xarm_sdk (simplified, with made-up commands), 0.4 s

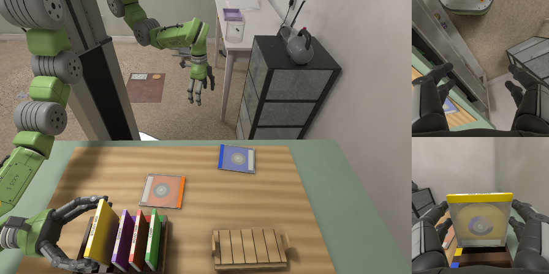R 500 -511 166, 86 51 -1, 50 -86 -6, 111, tips 18 -64 147, 18 63 146, -18 63 146, -18 -64 146. L 424 118 102, 10 1 -99, 0 100 1, 100, tips 18 59 147, 18 -58 147, -18 -59 147, -18 59 147. Base. Camera 770 -545 662, -29 60 -75, 88 47 4
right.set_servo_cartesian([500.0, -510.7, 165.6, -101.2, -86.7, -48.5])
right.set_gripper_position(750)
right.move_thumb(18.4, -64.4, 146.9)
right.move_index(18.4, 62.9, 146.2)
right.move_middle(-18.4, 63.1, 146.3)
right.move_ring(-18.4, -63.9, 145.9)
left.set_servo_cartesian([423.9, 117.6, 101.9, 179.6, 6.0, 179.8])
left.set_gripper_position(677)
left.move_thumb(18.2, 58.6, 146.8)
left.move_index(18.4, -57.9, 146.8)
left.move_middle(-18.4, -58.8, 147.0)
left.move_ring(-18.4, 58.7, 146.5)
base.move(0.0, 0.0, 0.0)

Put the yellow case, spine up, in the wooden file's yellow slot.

right.set_servo_cartesian([502.0, -511.7, 159.7, -91.8, -87.1, -57.9])
right.set_gripper_position(648)
right.move_thumb(18.7, -54.3, 148.8)
right.move_index(18.4, 42.2, 148.0)
right.move_middle(-18.4, 43.2, 148.8)
right.move_ring(-18.4, -38.9, 147.9)
left.set_servo_cartesian([423.3, 118.9, 101.9, 179.6, 6.0, 179.9])
left.set_gripper_position(680)
left.move_thumb(18.2, 58.7, 146.8)
left.move_index(18.4, -57.8, 146.8)
left.move_middle(-18.4, -58.6, 147.0)
left.move_ring(-18.4, 58.4, 146.6)
base.move(0.1, 0.0, 0.0)
